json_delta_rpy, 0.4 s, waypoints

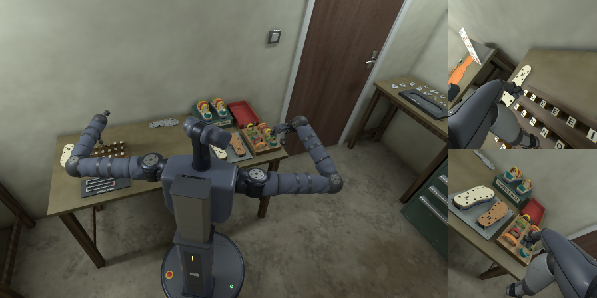R 461 -331 169, 0 0 -100, 82 57 0, 82, tips 15 -2 124, 24 95 125, 6 95 125, -10 41 66, -21 39 59. L 336 708 66, 0 0 -100, 1 -100 0, 85, tips 15 3 124, 24 -97 125, 6 -96 125, -10 -40 66, -22 -39 59. Base. Camera -649 -174 1143, 71 9 -70, 16 -99 4

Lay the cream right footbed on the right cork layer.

{"right": {"position": {"x": -0.1, "y": -0.1, "z": 0.0}, "rotation": {"roll": 0.0, "pitch": 0.0, "yaw": 0.1}, "grip": 0.85, "thumb": {"thumb_x": 0.1, "thumb_y": 0.1, "thumb_z": 0.0}, "index": {"index_x": -0.1, "index_y": -0.4, "index_z": -0.1}, "middle": {"middle_x": -0.1, "middle_y": 0.5, "middle_z": -0.1}, "ring": {"ring_x": -0.1, "ring_y": -0.1, "ring_z": 0.0}, "little": {"little_x": -0.2, "little_y": 0.3, "little_z": -0.3}}, "left": {"position": {"x": -46.2, "y": 152.9, "z": -13.3}, "rotation": {"roll": 0.3, "pitch": 0.3, "yaw": 28.9}, "thumb": {"thumb_x": 0.1, "thumb_y": -0.1, "thumb_z": 0.0}, "index": {"index_x": 0.0, "index_y": -0.2, "index_z": 0.0}, "middle": {"middle_x": 0.0, "middle_y": -0.2, "middle_z": 0.0}, "ring": {"ring_x": 0.0, "ring_y": 0.0, "ring_z": 0.2}, "little": {"little_x": 0.2, "little_y": 0.0, "little_z": 0.0}}}
